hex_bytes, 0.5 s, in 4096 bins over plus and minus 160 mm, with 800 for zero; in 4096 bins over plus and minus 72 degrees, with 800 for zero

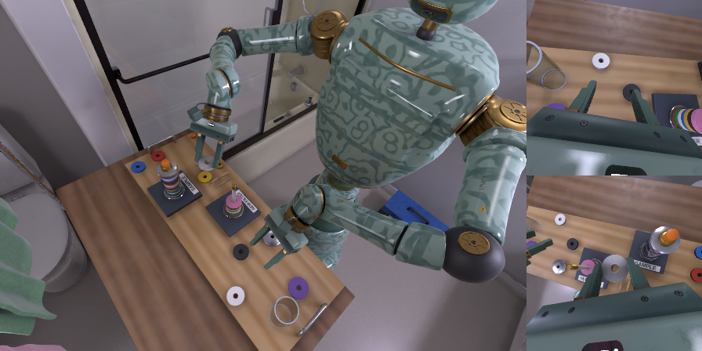R -98 553 450, -19 85 -50, -93 0 36, 43. L 67 657 230, -56 74 -38, -54 2 84, 62. Base. Camera 1597, 9 80 59, 99 -11 0

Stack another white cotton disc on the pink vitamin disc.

8F03D288881E8067D6A848008008008008008006FC800800800
